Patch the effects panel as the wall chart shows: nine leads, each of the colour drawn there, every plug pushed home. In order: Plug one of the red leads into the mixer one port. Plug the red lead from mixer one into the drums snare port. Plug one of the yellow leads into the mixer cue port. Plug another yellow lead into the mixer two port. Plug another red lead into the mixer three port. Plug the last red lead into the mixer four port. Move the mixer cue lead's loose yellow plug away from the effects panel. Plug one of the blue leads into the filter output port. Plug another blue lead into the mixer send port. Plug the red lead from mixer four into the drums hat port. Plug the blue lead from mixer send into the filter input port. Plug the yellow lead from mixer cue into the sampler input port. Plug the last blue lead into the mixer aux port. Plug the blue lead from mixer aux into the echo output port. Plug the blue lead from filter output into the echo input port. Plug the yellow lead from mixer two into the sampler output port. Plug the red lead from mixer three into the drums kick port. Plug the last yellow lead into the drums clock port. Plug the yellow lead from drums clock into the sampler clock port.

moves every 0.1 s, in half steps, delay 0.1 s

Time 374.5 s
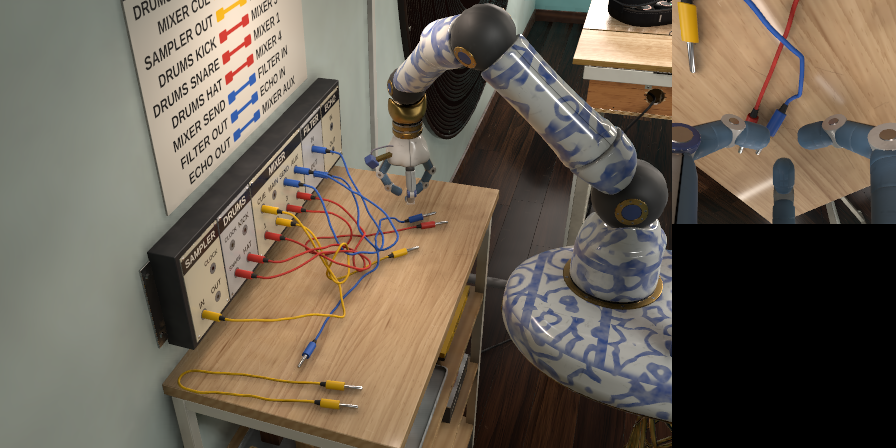C534 R526710583501600499493501600026t500479633i518510633m482510633e550601519

R489566503
R492554502500496500500
R496536502
R500522500
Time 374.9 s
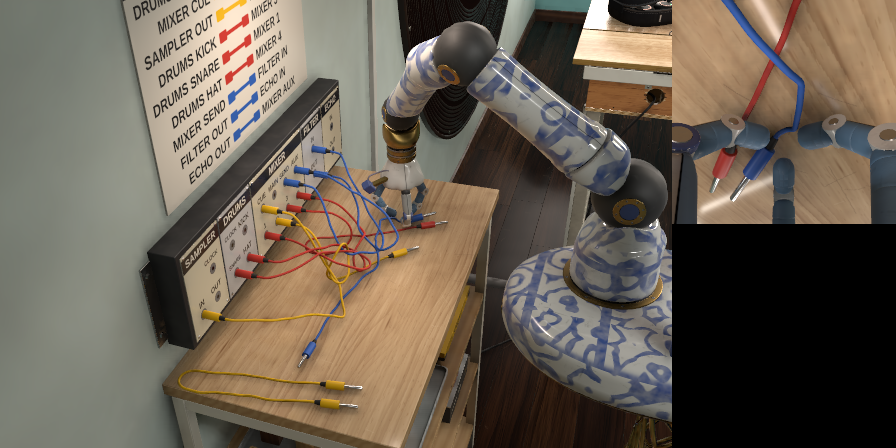C534 R524723583501600500487500599026t500479633i518510633m482510633e545609523

R501510498
hold
hold
R501502498505500512500t500506500i496498500m504498500
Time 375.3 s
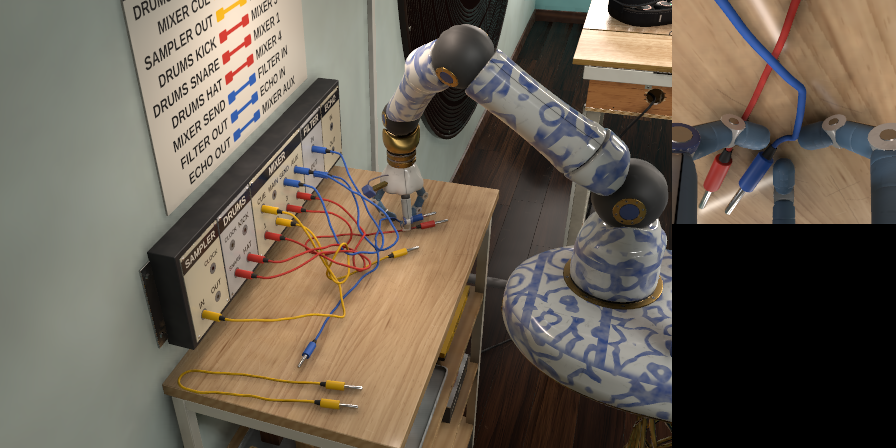C534 R524725583500600500487500599026t500479632i518510632m482510632e544610524

R501500498508500523500
R501500498508500523500i496498500m504498500
R503500499508500518500t500503500i496498500m504498500
R501502498505500512500t500503500i496498500
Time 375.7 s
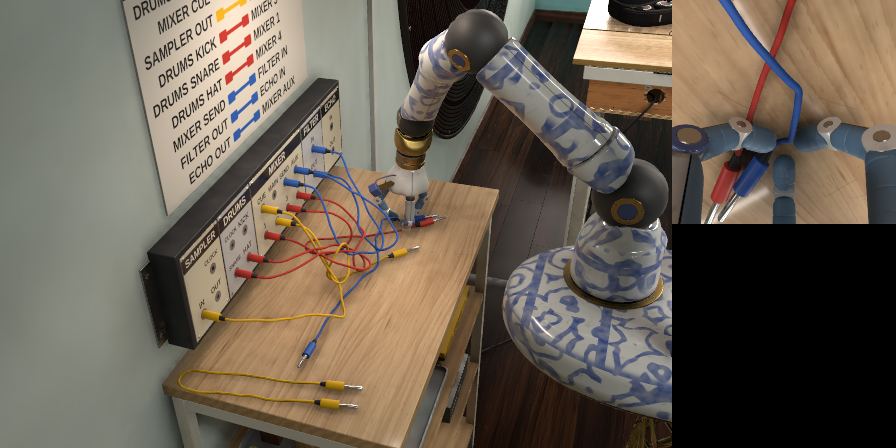C534 R523725583487599504487494599016t500485632i514508632m486508632e549605526

R501502498t500503501i496497500m503498501
Rt500503501i496497500m503498501
Rt500504501i496497500m503497501
R500504500t500504500i495497500m504497500
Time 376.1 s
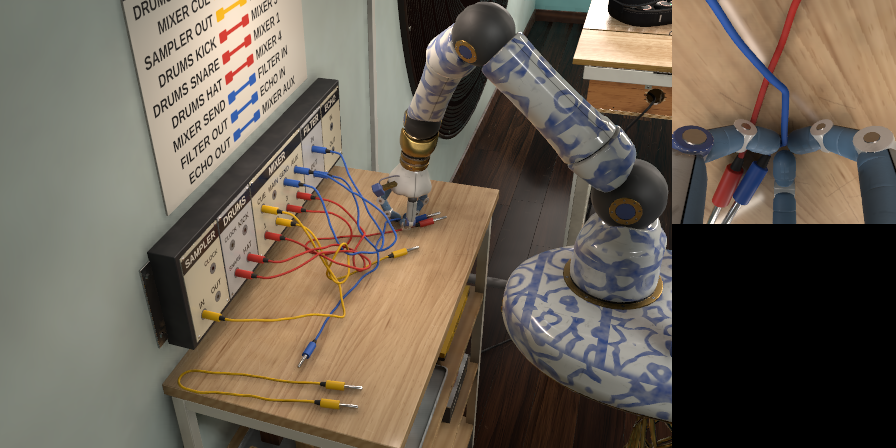C534 R523725583484598506488492599007t500488632i510506633m490506632e552603528

Rt500505500i495497500m504497500
Rt500499500i495497499m504497500
Rt500499500i499499499m504497500
Rm505497499
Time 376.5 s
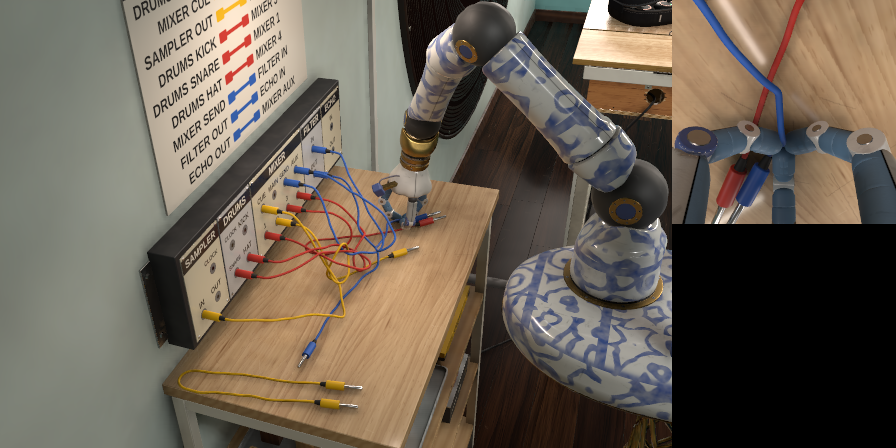C534 R523725583484598506488492599002t500489633i508504634m493503633e552603527

Rt500502499i496498497m503500498
R500498500t500506497i491495494m506498495
R499490502t500508495i488493491m510495492
R500476504t500509494i487493490m511494491
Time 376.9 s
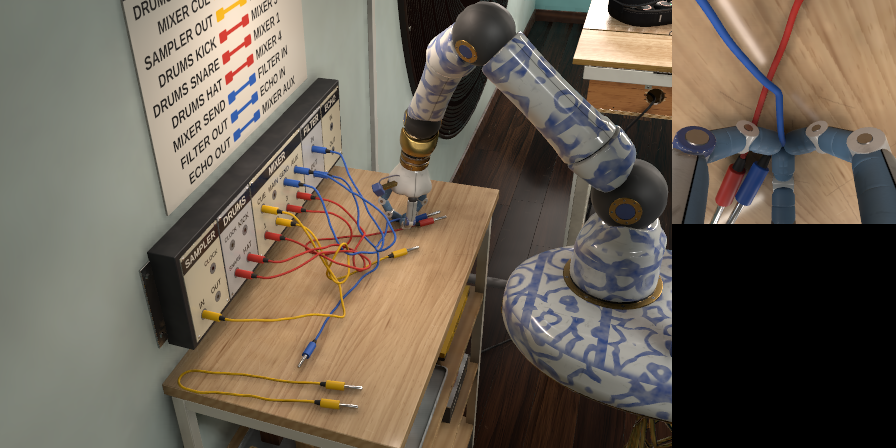C534 R524724583484599506488492599001t500490633i507504633m494503633e552603527

R499464506t500506497i491495494m508496494
R499464506t500504498i495497496m505497496
R500472504
R501484503i494497496m506497496
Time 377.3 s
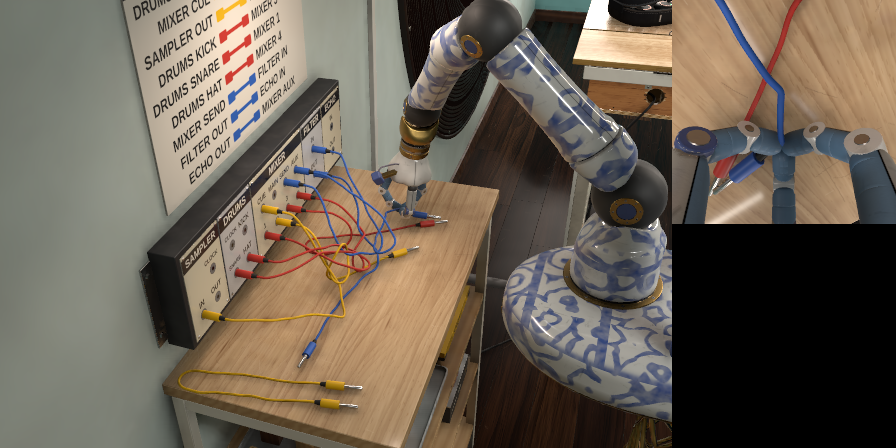C534 R523718584484598506488492599000t500490633i506503633m494503633e554600525

hold
hold
hold
hold
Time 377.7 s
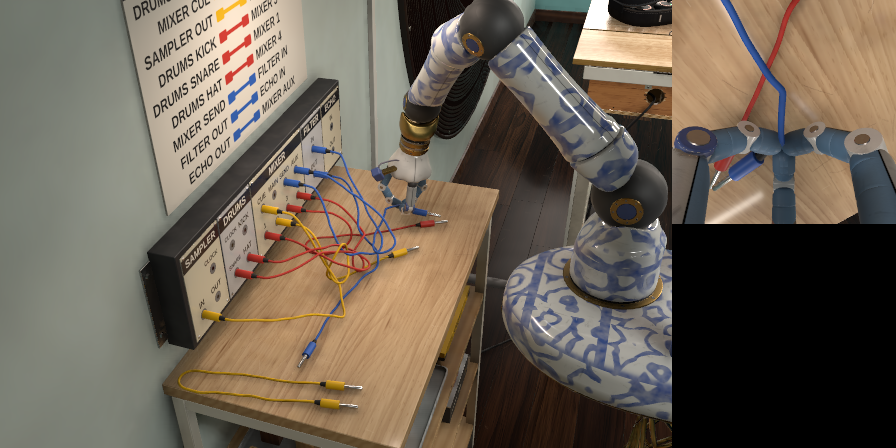C534 R523716584484598506488492599000t500490633i506503633m494503633e554599525

R502498504
R505496507
R510492515
R514488520
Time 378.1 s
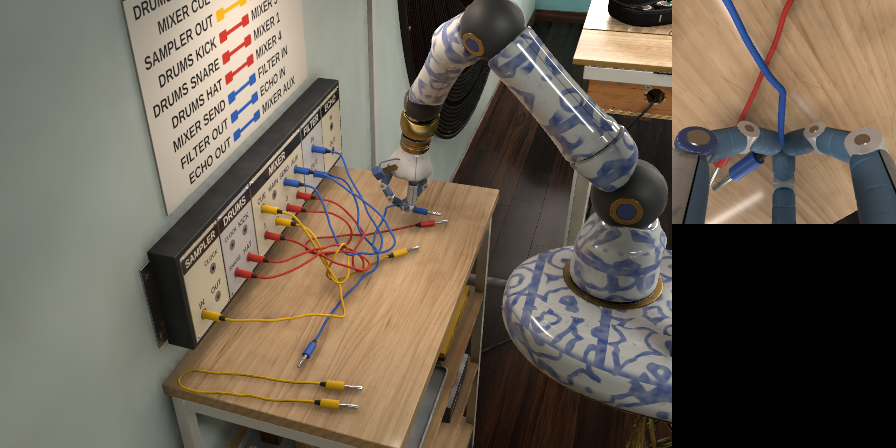C534 R524716585484599506488492599000t500490633i506503633m494503633e555599525

R518486524
R519486527
R520488530
R520488530e502504513
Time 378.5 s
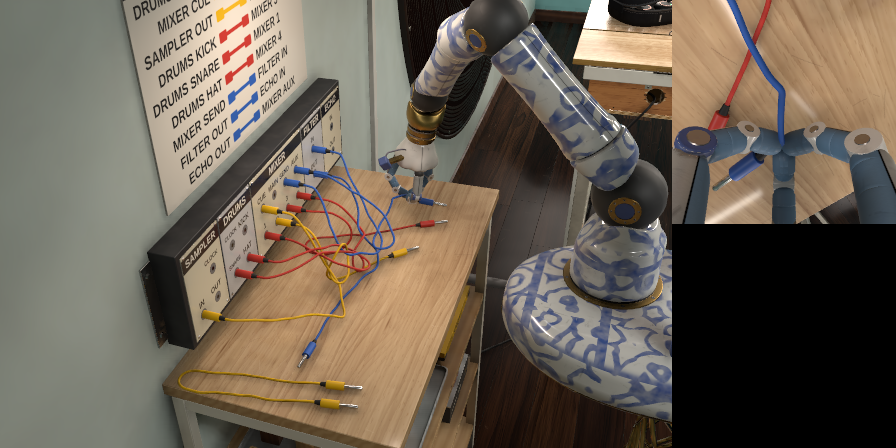C534 R528713591484598506488492599000t500490633i506503633m494503633e556599527

R520490530
R519490531
R519490531500494500500
R519490531500486500500
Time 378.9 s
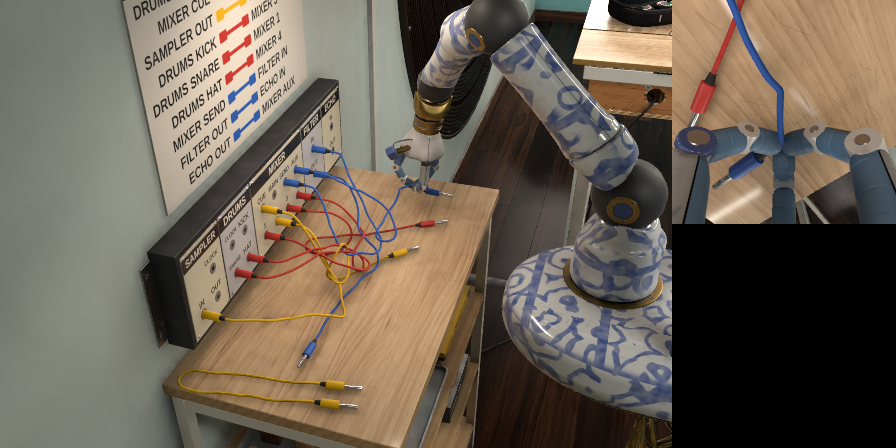C534 R532711597484599505487492599000t500490633i506503633m494503633e557600530

R517490530499470497500
R516490532499456497500
R515490534500446496500i493497495
R515492534500440496500t500505496i492496494m507496494
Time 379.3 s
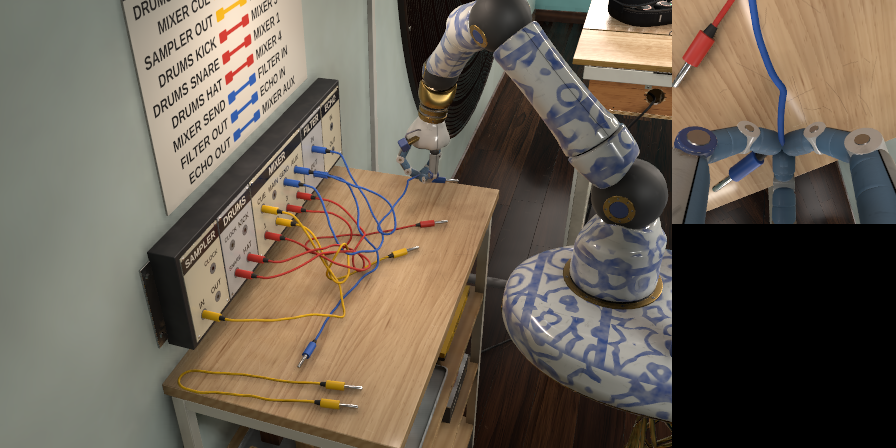C534 R535709604484599501464493593000t500490633i506503633m494503633e560601536

R513490533500436496500t500506496i491495493m508495494
R514490536500434496500t500507495i490495492m510495492
R512490535500434496500t500508495i489494491m511494492
R510490535502434497500t500508494i488494490m511494491e507522529
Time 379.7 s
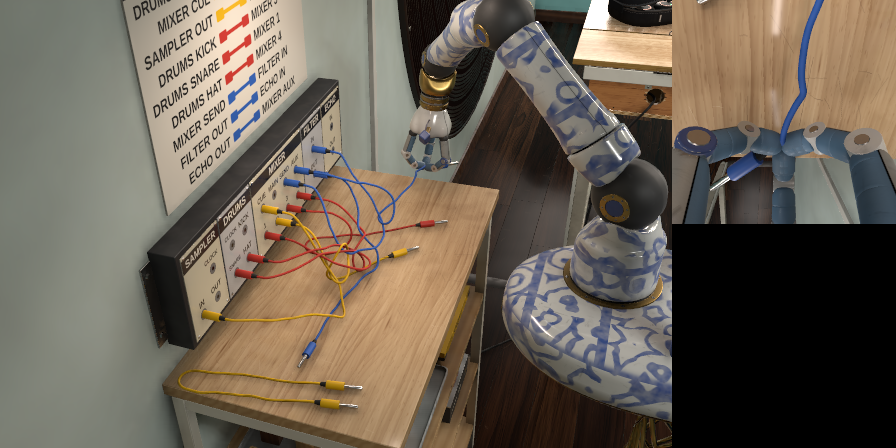C534 R539707611489599496426494566000t500490633i506503633m494503633e563604544

R508490534502436497500
R504488534504436498500
R496486532504434498500i489494491
R486484529504434498500
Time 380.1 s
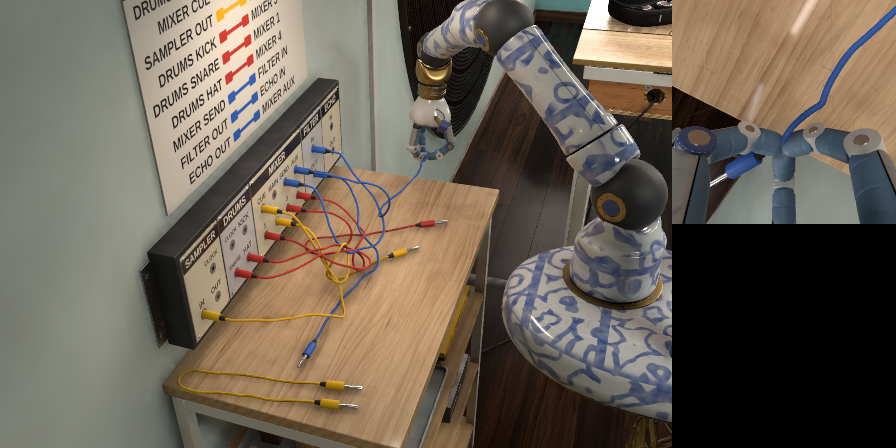C534 R540705618494600494403496525000t500490632i505503633m494503633e564608550

R476486518505434498500
R468488507505436498500
R464490495505436498500
R463494488505434498500
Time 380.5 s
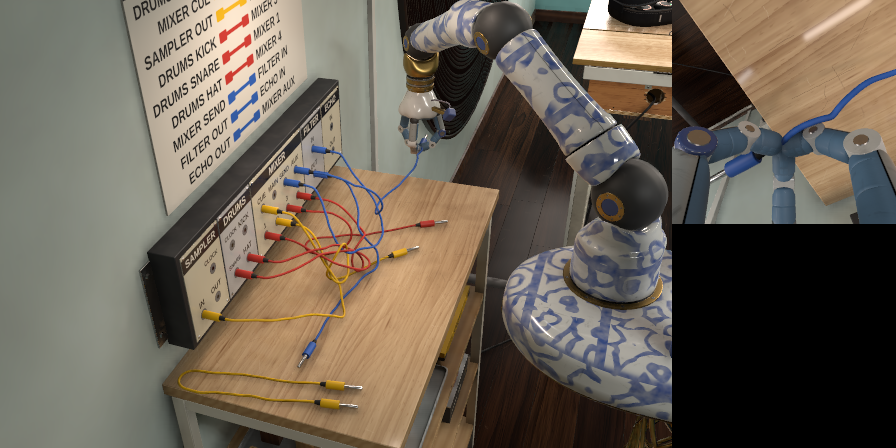C534 R535702621498600495402497478000t500490632i505503633m494503632e564611553

R465496485506434501500
R466494483506436501500
R467496481504436500500e493494489
R467498481503434502500e493494489
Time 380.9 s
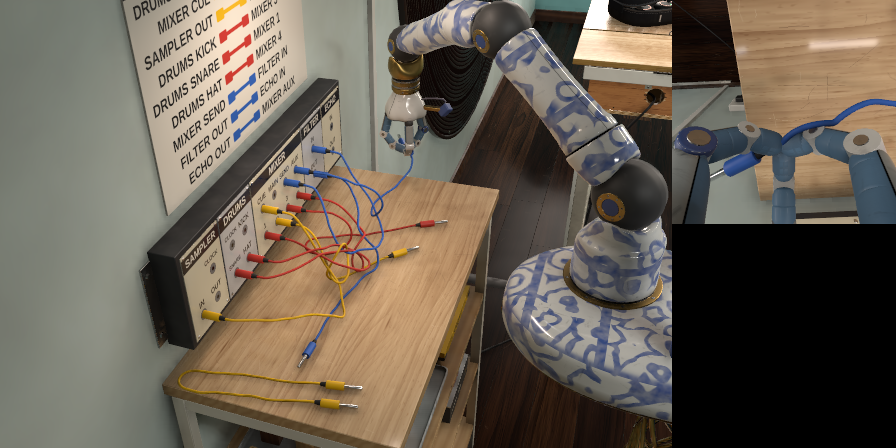C534 R528701618500600499423499436000t500490632i505503633m494503632e564610551

R467498481503434502500
R468498479503436502500
R467500481502442504500
R469500482502450504500
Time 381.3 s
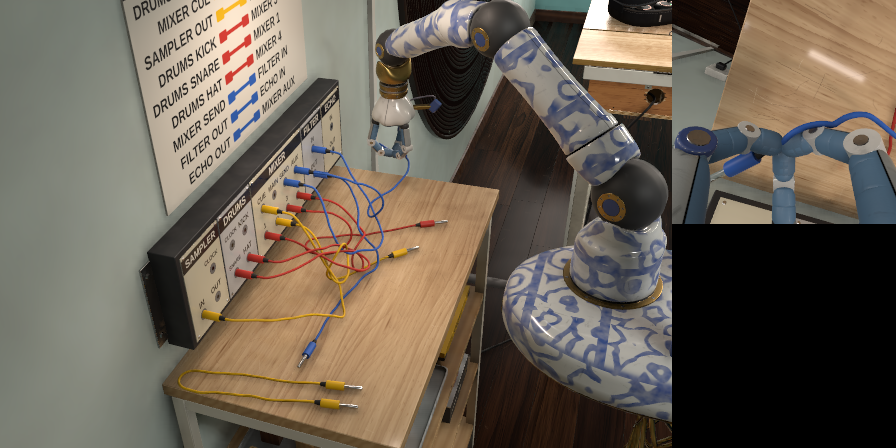C534 R521701614499600501460500408000t500490632i505503633m494503632e562609550

R472500484502464504500
R477500487501478503500t500507495i491495492m510494492
R484500491502490501500t500505497i494496495m507496495
R489500496500496500500t500504497i495497496m506497496
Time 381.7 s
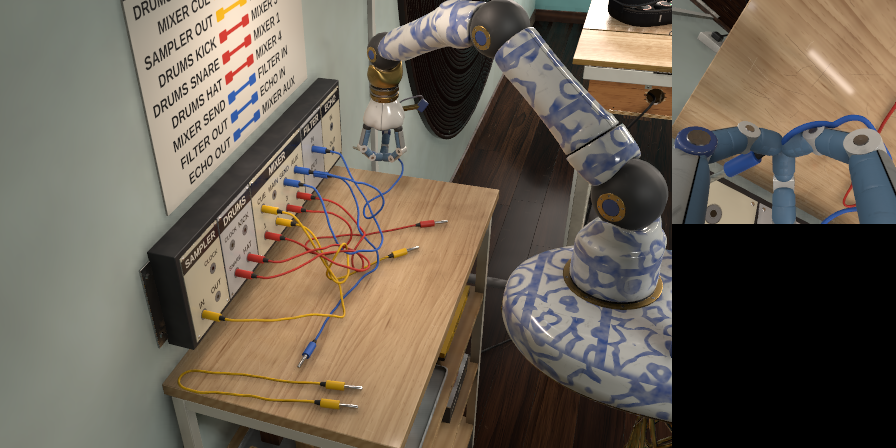C534 R515701611497600501483500402000t500490632i505503633m494503632e562609549

hold
hold
hold
hold
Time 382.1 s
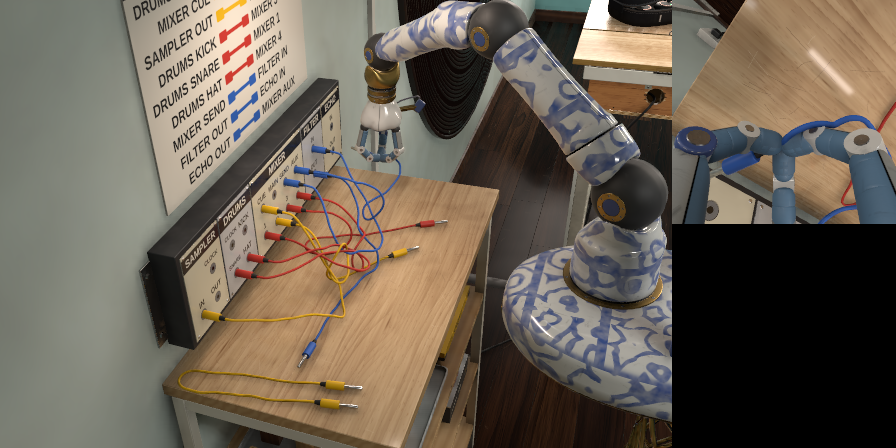C534 R514701610497600501483500401000t500490633i505503633m494503633e562609549

hold
R498498499500496500500
R496498500500490500500
R490496501501482498500
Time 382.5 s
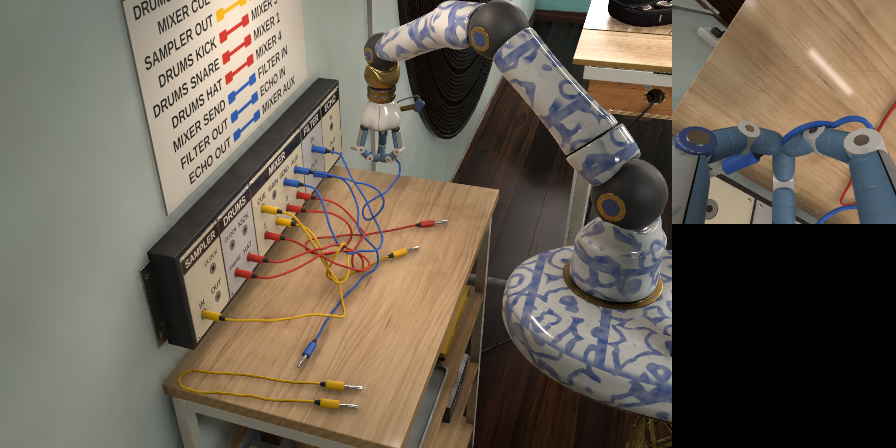C534 R514701610497600501485500401000t500490633i505503633m494503633e562609549

R487494502501474498500
R486496501499472497500
R486498504498472499500
R489498503500478500500
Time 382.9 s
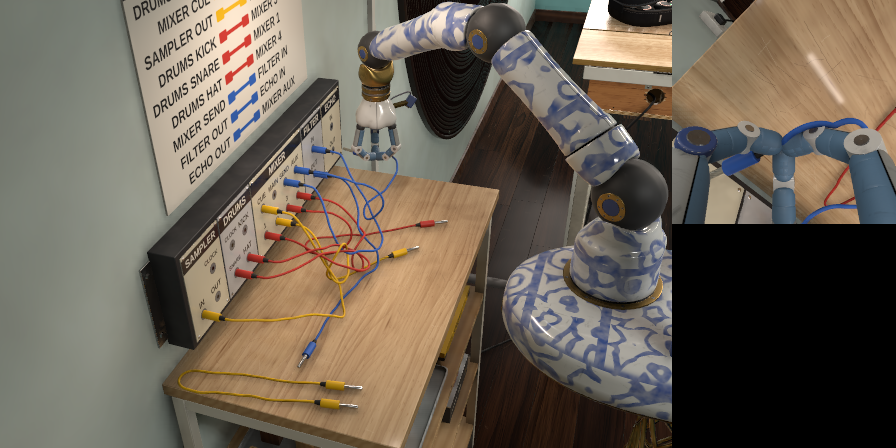C534 R512700611498600500503500400000t500490633i505503633m494503633e561611550

R495498502500486500500
hold
R500500500500498500500
hold
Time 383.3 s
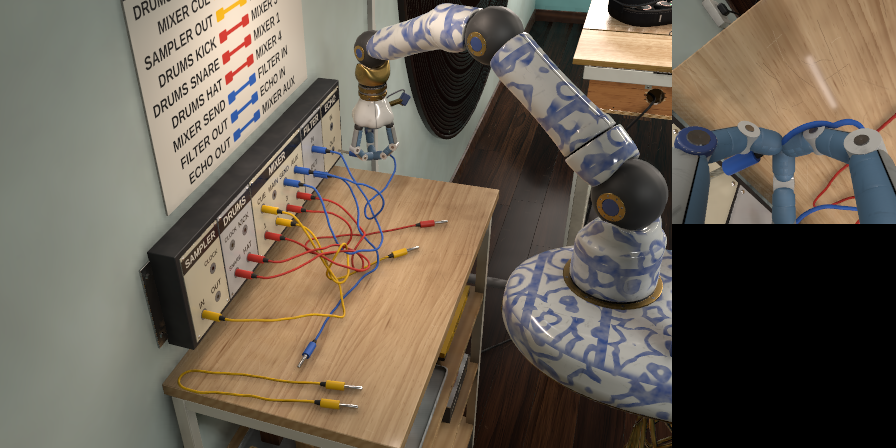C534 R510700611498600500512500401000t500490633i505503633m494503633e561612551

R500500500
hold
R499500502
R498498503
R495498504
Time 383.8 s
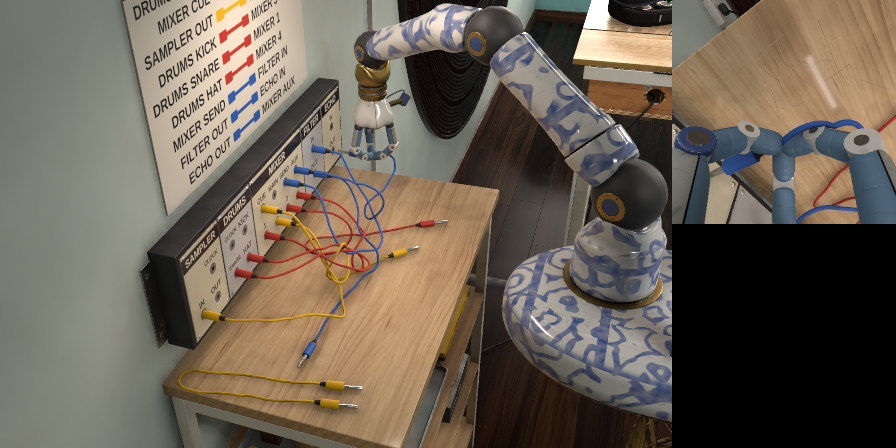C534 R510700611498600500512501401000t500490633i505503633m494503633e561613551

R493498505
R488498505
R488500505
R488500505
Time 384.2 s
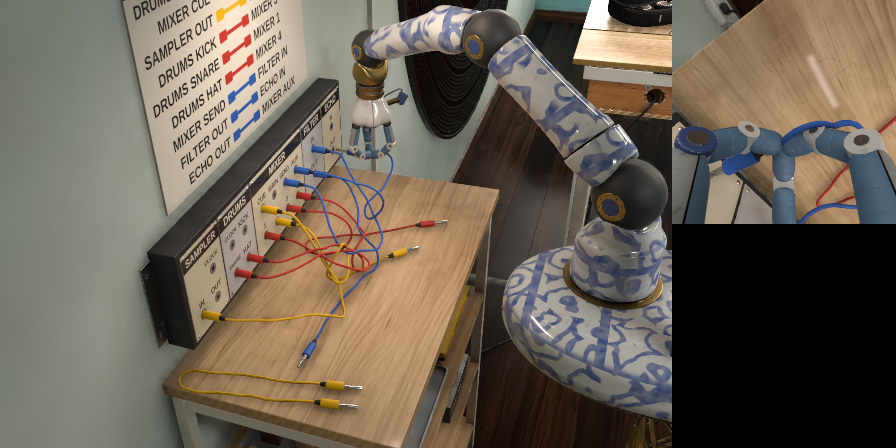C534 R509700612498600500512500401000t500490633i505503633m494503633e560614552

R491500504
R492498502
R495500502
R496500502
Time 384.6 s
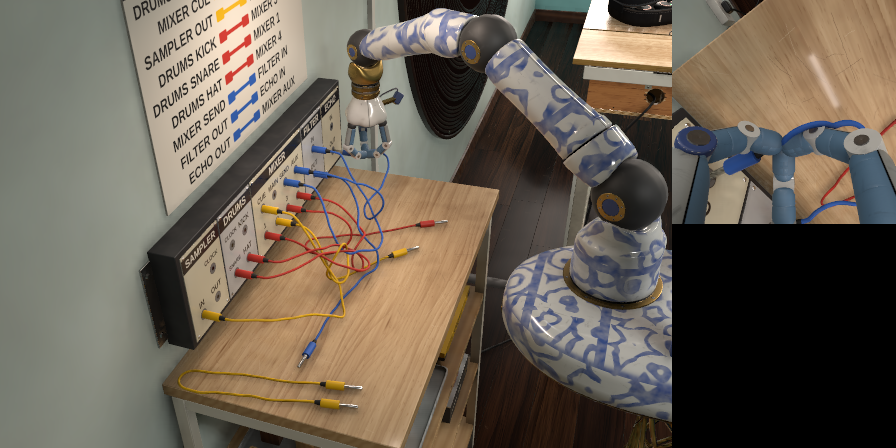C534 R507700613498600500512500401000t500490633i505503633m494503633e559616553

hold
hold
hold
R495500502
R489500503
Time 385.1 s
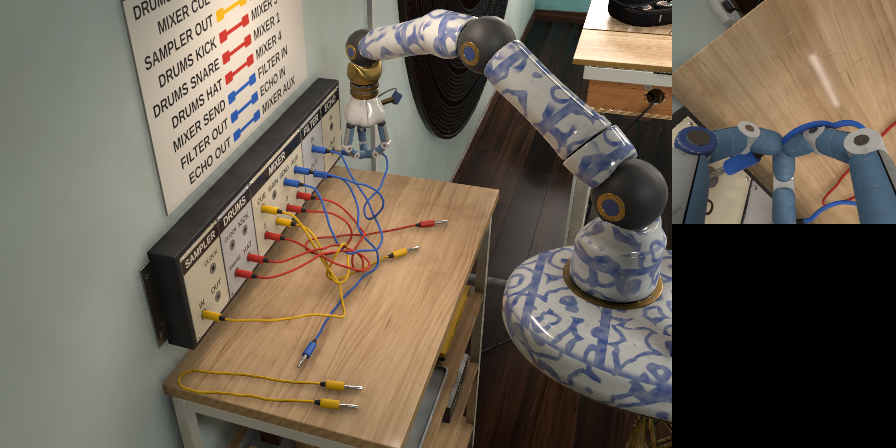C534 R506700613498600500512501401000t500490633i505503633m494503633e558617553

R488500505502500504500
R487500506506500510500
R485502505508500518500t500505497i494496495m507496495
R484502505509500521500t500506496i493495494m508495494
